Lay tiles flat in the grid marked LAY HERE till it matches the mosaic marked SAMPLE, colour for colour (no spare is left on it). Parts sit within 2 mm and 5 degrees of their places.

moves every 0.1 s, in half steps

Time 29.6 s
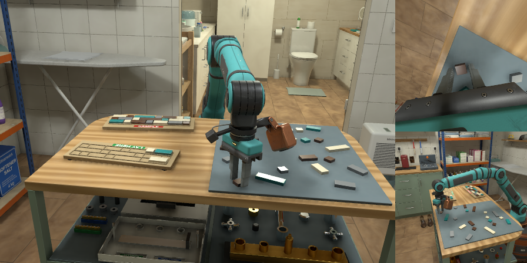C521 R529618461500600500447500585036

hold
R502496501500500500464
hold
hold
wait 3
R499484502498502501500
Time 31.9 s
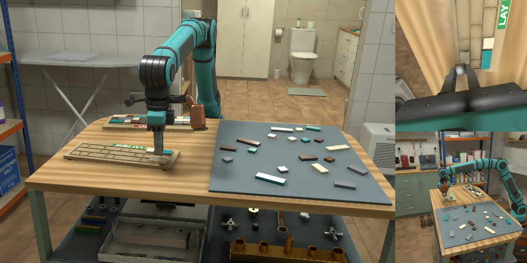C521 R471608488500600500506500600024

R435522533500526500500
R462522520500518500500
hold
R497504505501504502500
hold
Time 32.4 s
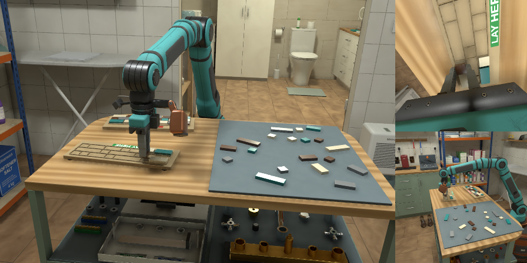C521 R462613492500600500519500598024

hold
R502496501
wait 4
R501506502
R501514502
R501520502
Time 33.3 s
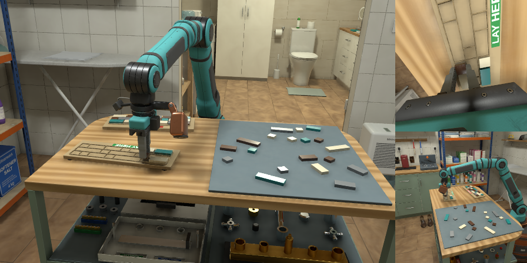C521 R462615492500600501519499598024

R501516502
R502508501
hold
hold
R501498502
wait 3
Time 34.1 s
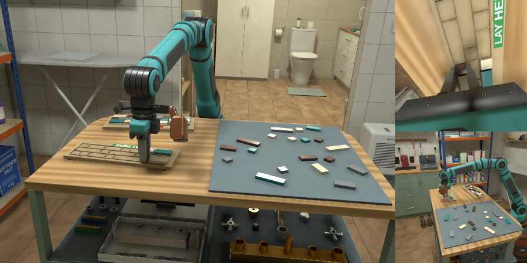C521 R462617492500600501519499598024

R501496502498500501512
hold
hold
hold
R503490503500502500500
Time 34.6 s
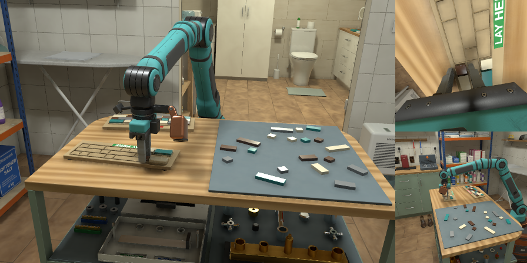C521 R462616492500600500519500598036

R506478505
R524462509500504500500
R554452519500508500500
R586454528500512500500
R612466537500514500500
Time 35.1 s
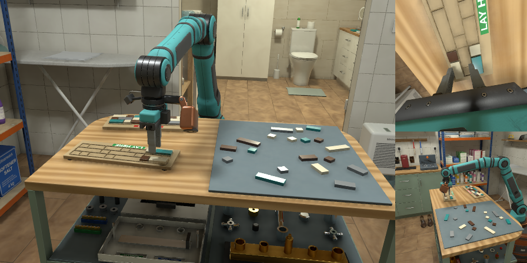C521 R471609495500600500524500597036

R626482543500516500500
R633490545500516500500
R633494545500516500500
R633496545499514498500
R633498545499514498500
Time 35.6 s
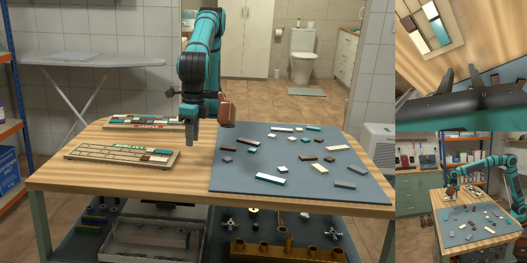C521 R500608504500600500536500593036

R633498545499514498500
R635498545500516500500
R635496545500516500500
R633496545500516500500
R633496545499514498500
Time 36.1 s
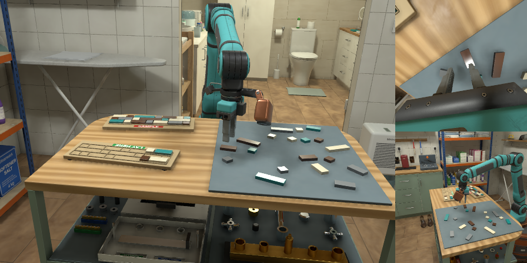C521 R528608513499600500546500589036

R633496545499514498500
R633498545499514498500
R633498545500516500500
R632498543500516500500
R632498543499516498500
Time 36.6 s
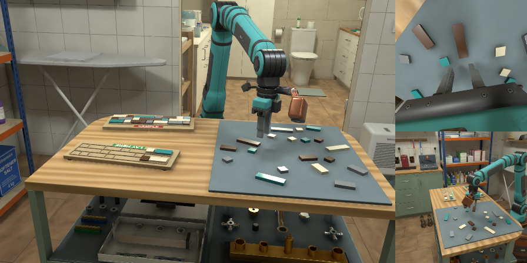C521 R557608522499600500556501583036

R632498543499514498500
R633496545499514498500
R633496545500514500500
R633498545501516498500
R632500543501516498500
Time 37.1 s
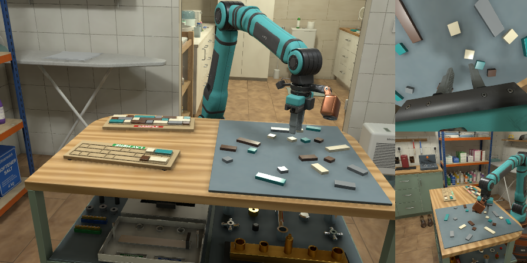C521 R586608531499600500565500576036

R626506541499516498500
R614514538500514500500
R589522531500514500500
R556526520
R526522511499506498500
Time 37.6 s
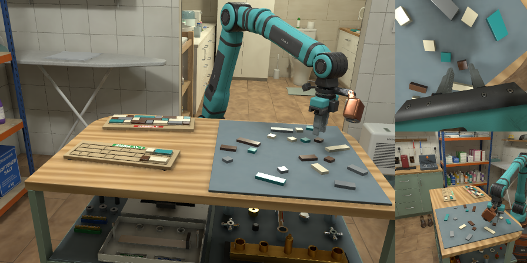C521 R607612537499600500572501569036

hold
R501502502499502498500
R498498501
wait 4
R496498501
hold
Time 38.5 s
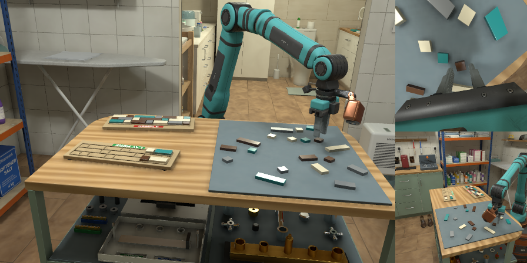C521 R607613537500600500573500569036

hold
R498496501
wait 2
R498508501
R498516501
R498522501
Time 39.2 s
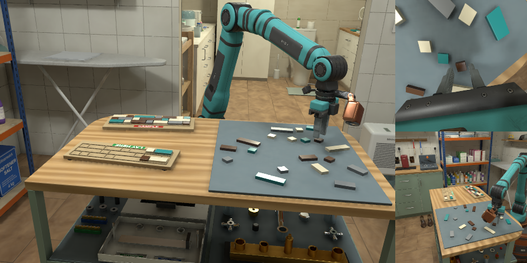C521 R607615537500600500573500569036

R498518501
hold
hold
hold
R499498502500500500464
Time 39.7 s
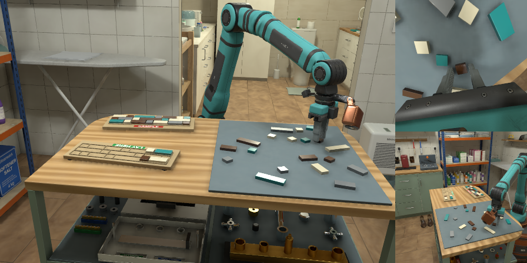C521 R607617537500600500573500569036

hold
hold
R498498501
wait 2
R496484501
R489470497500498500500
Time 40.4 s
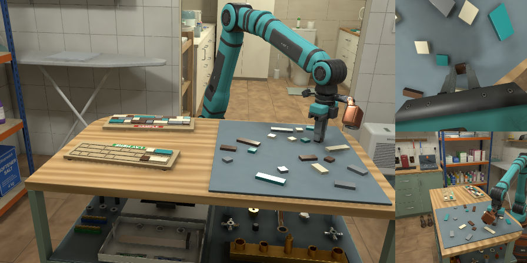C521 R607617537500600500573500569024

R464452490500492500500
R435446480500488500500
R403454471500484500500
R383470465500484500500
R371486462500484500500
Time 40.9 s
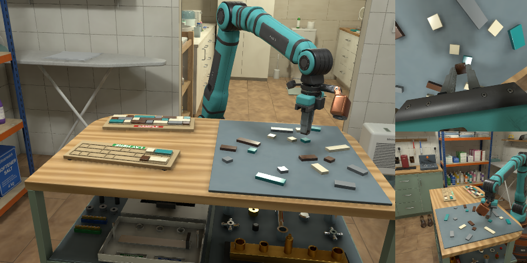C521 R590608532500600500566500575024

R368494459500484500500
R368496459500484500500
R368498459501484502500
R369498461499484502500
R369498461499484502500
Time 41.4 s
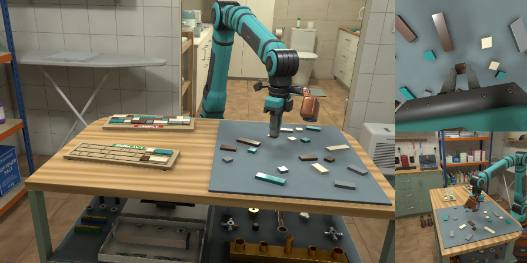C521 R562608523500600500556500583024

R369498461498484501500
R370498458500484500500
R370498458500484500500
R371498460501484502500
R369496461501484502500
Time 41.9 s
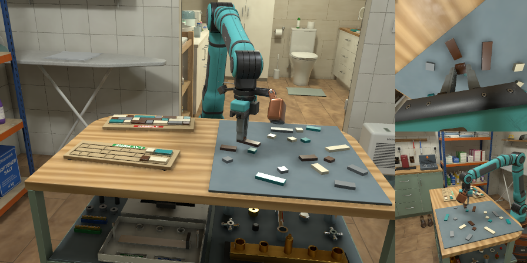C521 R534608514500600500546500589024

R371496462501484502500
R371496460500484500500
R371498460498484501500
R371498460498484501500
R371498460499484502500
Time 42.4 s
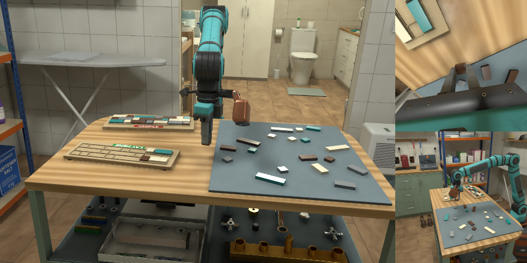C521 R505608505501600500535500594024

R373498459501484502500
R373500461501484502500
R383506465500484500500
R396512469498484501500
R429518480498486501500
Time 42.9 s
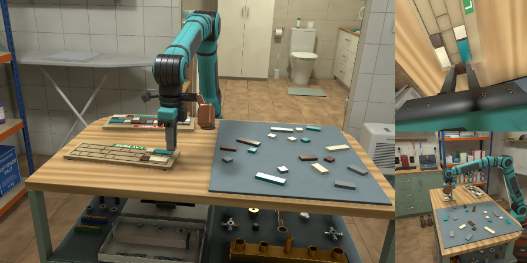C521 R480610497501600500523500597024

R461518489499490502500
R486512496
hold
R501498502
hold
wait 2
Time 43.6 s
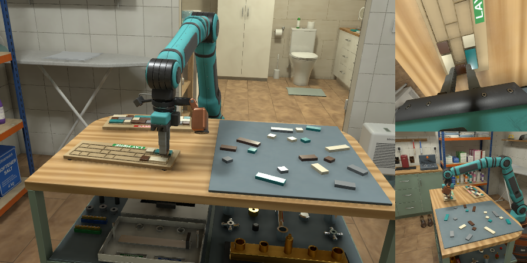C521 R476612496500600500520500598024

hold
R505498503
hold
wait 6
R501504504
R501512504
